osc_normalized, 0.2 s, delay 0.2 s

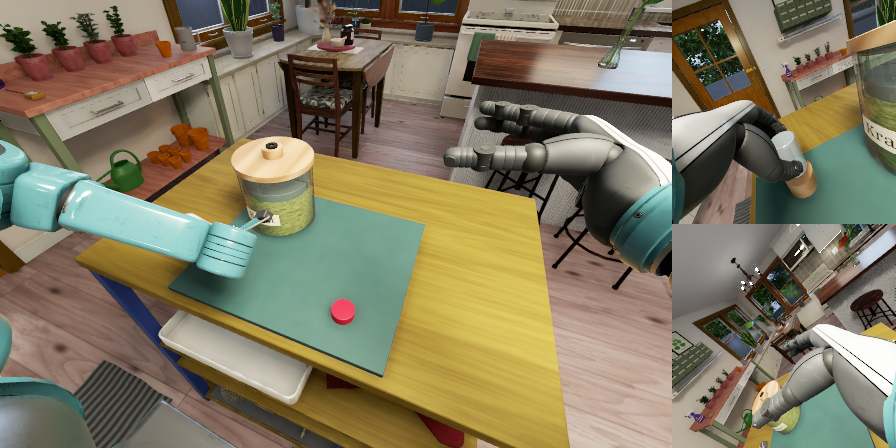R 400 26 406, 14 99 -7, 99 -15 -3, 96, tips 15 -12 123, 21 106 124, 4 106 125. L 384 458 89, 38 33 -86, 4 -94 -34, 34, tips 15 -20 124, 21 -70 125, 4 -69 125. Camera 105 35 532, 67 31 -67, 42 -91 0

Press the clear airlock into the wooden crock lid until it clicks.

[0.000, 0.000, 0.000, 0.000, 0.000, 0.000, -1.00, 0.000, 0.000, 0.000, 0.000, 0.000, 0.000, 0.000, 0.000, 0.000, -0.002, 0.002, 0.019, 0.000, 0.000, 0.000, 0.61, 0.000, 0.000, 0.000, 0.003, 0.007, -0.001, 0.005, 0.010, -0.004]
